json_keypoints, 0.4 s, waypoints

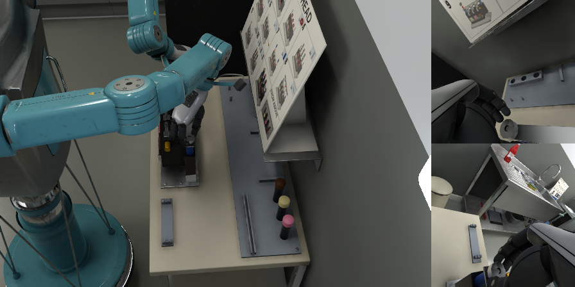R 467 -79 182, 0 0 -100, -72 -69 0, 19, tips 16 30 124, 23 65 125, 6 63 125. L 470 123 182, 0 0 -100, -77 -63 0, 41, tips 15 -19 124, 24 -74 125, 6 -75 125. Base. Camera 447 -846 1075, 7 64 -77, 100 -9 2
{"right": {"points": [467.0, -79.4, 301.6, 481.2, -65.9, 181.7, 453.3, -92.5, 181.6], "thumb": [15.7, 30.0, 124.2], "index": [23.4, 64.6, 125.1], "middle": [6.2, 62.6, 125.1]}, "left": {"points": [469.3, 122.3, 302.1, 446.2, 103.4, 182.0, 493.1, 141.8, 182.2], "thumb": [15.2, -18.9, 124.1], "index": [23.8, -74.3, 125.4], "middle": [6.4, -74.6, 125.3]}, "base": [0.0, 0.0, 0.000]}

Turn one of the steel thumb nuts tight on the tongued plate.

{"right": {"points": [467.6, -79.2, 300.9, 475.9, -70.3, 180.9, 458.2, -87.1, 180.9], "thumb": [16.7, 52.0, 116.2], "index": [21.6, 52.7, 121.4], "middle": [5.8, 53.3, 121.4]}, "left": {"points": [469.1, 122.1, 302.5, 449.9, 106.4, 182.4, 488.9, 138.4, 182.6], "thumb": [15.2, -23.9, 124.2], "index": [23.8, -69.3, 125.5], "middle": [6.5, -69.6, 125.3]}, "base": [-0.2, 0.0, 0.000]}
